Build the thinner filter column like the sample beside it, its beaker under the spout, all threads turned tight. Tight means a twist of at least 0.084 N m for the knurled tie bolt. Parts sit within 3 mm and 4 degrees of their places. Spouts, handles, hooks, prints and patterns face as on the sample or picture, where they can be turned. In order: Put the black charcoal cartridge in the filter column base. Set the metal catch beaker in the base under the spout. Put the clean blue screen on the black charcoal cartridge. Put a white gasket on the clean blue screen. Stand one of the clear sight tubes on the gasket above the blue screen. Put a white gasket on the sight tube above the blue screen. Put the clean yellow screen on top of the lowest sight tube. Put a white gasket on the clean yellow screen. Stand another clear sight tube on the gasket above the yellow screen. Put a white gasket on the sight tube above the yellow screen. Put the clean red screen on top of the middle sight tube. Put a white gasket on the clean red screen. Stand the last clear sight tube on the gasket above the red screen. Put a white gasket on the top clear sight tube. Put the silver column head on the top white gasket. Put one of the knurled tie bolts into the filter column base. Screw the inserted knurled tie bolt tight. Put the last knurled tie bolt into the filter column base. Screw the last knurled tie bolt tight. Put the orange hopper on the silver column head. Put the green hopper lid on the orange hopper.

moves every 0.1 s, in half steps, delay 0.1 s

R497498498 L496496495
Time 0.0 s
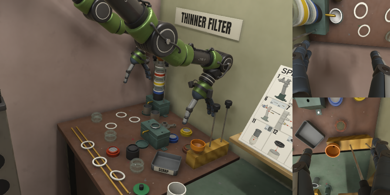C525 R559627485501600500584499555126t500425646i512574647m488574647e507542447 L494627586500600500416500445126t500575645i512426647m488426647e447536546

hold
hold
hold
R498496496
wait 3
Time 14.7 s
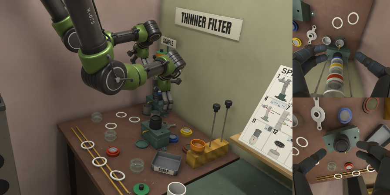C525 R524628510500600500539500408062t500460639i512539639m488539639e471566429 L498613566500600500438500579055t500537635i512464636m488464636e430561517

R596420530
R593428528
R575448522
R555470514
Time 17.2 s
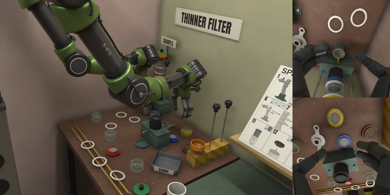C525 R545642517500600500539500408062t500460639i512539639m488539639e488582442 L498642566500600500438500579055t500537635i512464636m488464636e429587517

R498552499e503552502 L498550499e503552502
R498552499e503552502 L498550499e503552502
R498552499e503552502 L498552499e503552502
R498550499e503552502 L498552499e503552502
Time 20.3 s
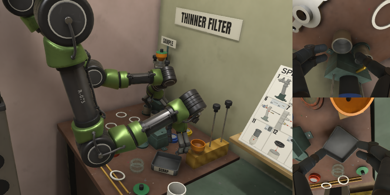C525 R535651465500600500539500408062t500460639i512539639m488539639e466617414 L520659559511597523411500545055t500537635i512464636m488464636e447597515

hold
L496498500
hold
hold
L496510500
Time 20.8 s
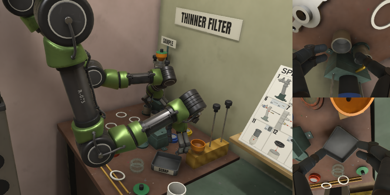C525 R535651465500600500539500408062t500460639i512539639m488539639e466617414 L520659559511597523411500545055t500537635i512464636m488464636e446598515

L496522500
L495536501
L497544501
L497540501
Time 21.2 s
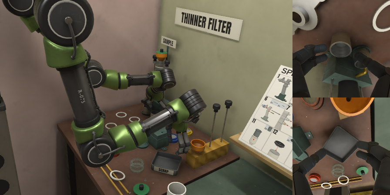C525 R535651465500600500539500408062t500460639i512539639m488539639e466617414 L520663559511597523411500545055t500537635i512464636m488464636e446598515

L498532499
L498518499
hold
hold
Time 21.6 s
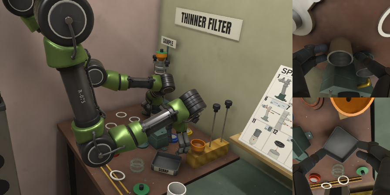C525 R535651465500600500539500408062t500460639i512539639m488539639e466617414 L520668559511597523411500545055t500537635i512464636m488464636e447597515

hold
Lt500496495i500504495m500504495
Lt500495495i500505495m500505495
Lt500495496i500504496m500504496
Lt500496499i500504499m500504499
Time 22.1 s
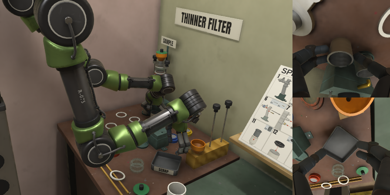C525 R535651465500600500539500408062t500460639i512539639m488539639e466617414 L520668559511597523411500545047t500533630i512469631m488469631e448597515

Lt500497499i500505499m500505499
Lt500499500i500505500m500505500
Lt500497499i500501500m500501500
Lt500494498i500501499m500501499
Lt500492497i500503498m500503498
hold
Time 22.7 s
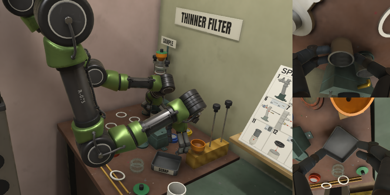C525 R535651465500600500539500408062t500460639i512539639m488539639e466617414 L520668559511597523411500545042t500530630i512471631m488471631e448597515

L497496501i500505498m500505498
L496486500
L493472496500502500500
L479460480500512500500
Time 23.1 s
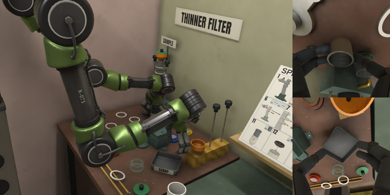C525 R535651465500600500539500408062t500460639i512539639m488539639e466617414 L520668559511597523411500545041t500529629i512471630m488471630e447597515

L461456460500522500500
L436456436500534500500
L419458421502542501500
L410460409502546501500
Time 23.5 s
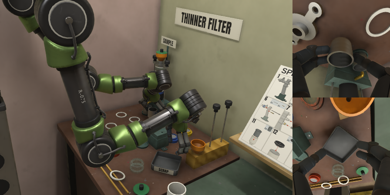C525 R535651465500600500539500408062t500460639i512539639m488539639e466617414 L513660552515597521418500557041t500529629i512471630m488471630e433607509

L407464402500548500500
L409468396500548500500
L412474391500548500500
L421484383500546500500
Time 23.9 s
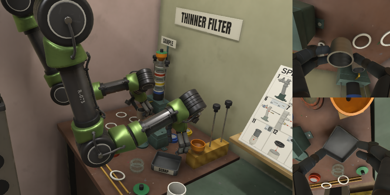C525 R535651465500600500539500408062t500460639i512539639m488539639e466617414 L498654536520596517436500577041t500529629i512471630m488471630e411616501

L435496375500544500500
L462508370499542502500
L488520369499540502500
L515530374499536502500
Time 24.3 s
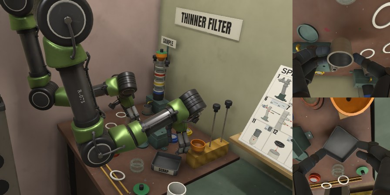C525 R535651465500600500539500408062t500460639i512539639m488539639e466617414 L489654518523596513455499589041t500529629i512471630m488471630e399618498

L533538382498532499500
L537538408498524499500
L532534435498516499500
L517522464
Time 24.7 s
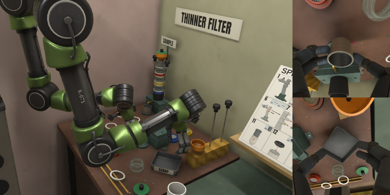C525 R535651465500600500539500408062t500460639i512539639m488539639e466617414 L493660496525597508474499597041t500529629i512471630m488471630e401617496

hold
L500502496
hold
hold
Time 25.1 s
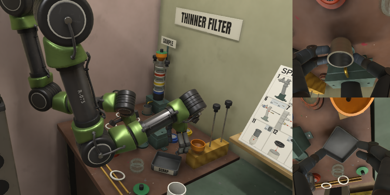C525 R535651465500600500539500408062t500460639i512539639m488539639e466617414 L495662493525597507477499597041t500529629i512471630m488471630e402617495

hold
L502508504
L508516507
L512518512
L518514513500502500500
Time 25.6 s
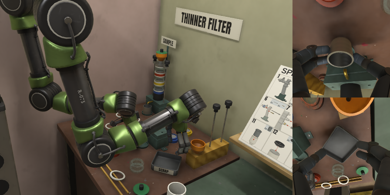C525 R535651465500600500539500408062t500460639i512539639m488539639e466617414 L496664494525597507476500597041t500529629i512471630m488471630e403617495

L521508515
L525502517
L524500519
L524500519
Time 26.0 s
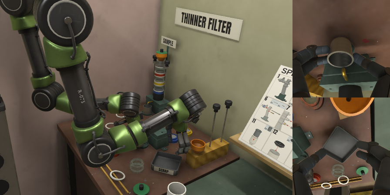C525 R535651465500600500539500408062t500460639i512539639m488539639e466617414 L500666497525597506477500597041t500529629i512471630m488471630e405617495

L520498514
L516498512
hold
L502500504
